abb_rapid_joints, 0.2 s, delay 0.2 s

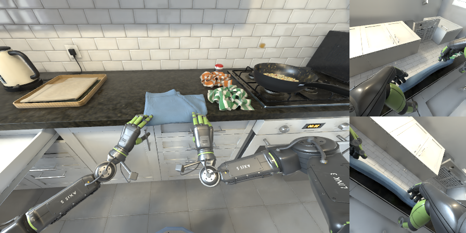R joints 74 35 -117 119 -47 -97 112, 514 -89 887, 94 7 -34, 33 3 94, 65, tips 15 13 124, 21 100 125, 4 85 125, -12 82 121, -27 84 111. L joints 13 48 -39 120 -83 -21 125, 497 118 888, 82 -47 -34, -29 17 -94, 67, tips 15 -10 124, 20 -100 126, 4 -85 125, -12 -86 121, -27 -87 110. Torso joints 302. Base. Head 0 40. Camera 106 1 1280, 76 0 -64, 0 -100 0
T_ROB_R: MoveAbsJ [74.3,35.0,-116.8,119.4,-47.2,-96.7,111.8], vmax, fine, tool0;
T_ROB_R: g_MoveTo 65.1;
T_ROB_R: Set_thumb [15.3,12.5,124.1];
T_ROB_R: Set_index [20.7,100.3,125.4];
T_ROB_R: Set_middle [3.9,84.8,125.1];
T_ROB_R: Set_ring [-12.5,81.6,121.3];
T_ROB_R: Set_little [-26.6,84.0,110.6];
T_ROB_L: MoveAbsJ [13.2,47.9,-39.1,119.6,-83.0,-21.2,124.6], vmax, fine, tool0;
T_ROB_L: g_MoveTo 67.4;
T_ROB_L: Set_thumb [15.0,-9.9,124.3];
T_ROB_L: Set_index [20.4,-99.7,126.0];
T_ROB_L: Set_middle [4.4,-85.0,125.0];
T_ROB_L: Set_ring [-12.3,-86.2,121.4];
T_ROB_L: Set_little [-26.9,-86.8,109.9];
Set_torso [302.0];
Set_base [0.0,0.0,0.0];
Set_head [0.1,40.1];

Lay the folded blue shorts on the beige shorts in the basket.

T_ROB_R: MoveAbsJ [75.0,35.3,-116.1,119.9,-46.3,-96.1,111.3], vmax, fine, tool0;
T_ROB_R: g_MoveTo 56.7;
T_ROB_R: Set_thumb [15.3,17.8,124.1];
T_ROB_R: Set_index [20.7,99.8,125.4];
T_ROB_R: Set_middle [3.9,77.1,125.2];
T_ROB_R: Set_ring [-12.4,73.5,121.3];
T_ROB_R: Set_little [-27.5,90.5,108.9];
T_ROB_L: MoveAbsJ [14.0,47.8,-39.1,120.1,-79.8,-21.0,121.8], vmax, fine, tool0;
T_ROB_L: g_MoveTo 59.1;
T_ROB_L: Set_thumb [15.0,-15.2,124.3];
T_ROB_L: Set_index [20.6,-104.1,124.2];
T_ROB_L: Set_middle [4.4,-77.1,125.1];
T_ROB_L: Set_ring [-12.3,-78.3,121.5];
T_ROB_L: Set_little [-27.3,-85.7,109.0];
Set_head [0.1,40.2];
